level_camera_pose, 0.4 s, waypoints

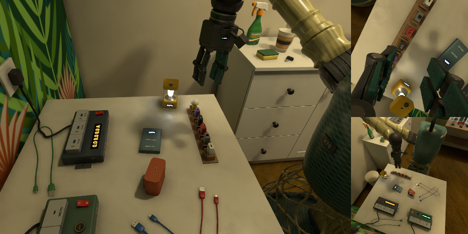R 112 307 576, -9 99 -5, -91 -10 -40, 46. Base. Camera 517, 4 63 78, 100 -6 0
R528577394491599495409490460046 B500500500

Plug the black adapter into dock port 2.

R525591405504593464403495478046
